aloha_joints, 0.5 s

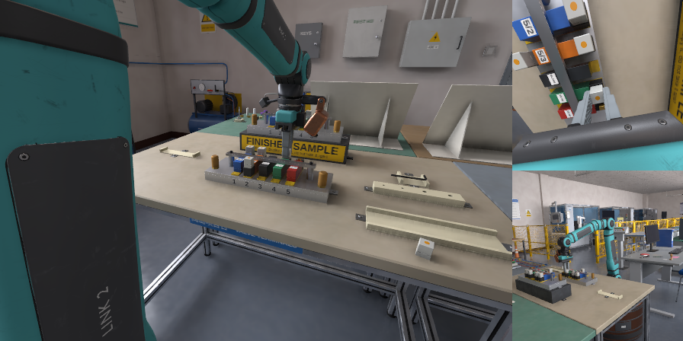R joints 2 3 104 0 73 87, 675 -22 889, 0 0 -100, 100 1 0, 21. Base. Camera 24 -192 1107, 85 35 -39, 38 -92 1
[0.038, 0.048, 1.820, 0.004, 1.267, 1.527, 0.19, 0.000, 0.000, 0.000]

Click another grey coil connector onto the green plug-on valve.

[0.037, 0.048, 1.824, 0.002, 1.267, 1.528, 0.00, 0.000, 0.000, 0.000]
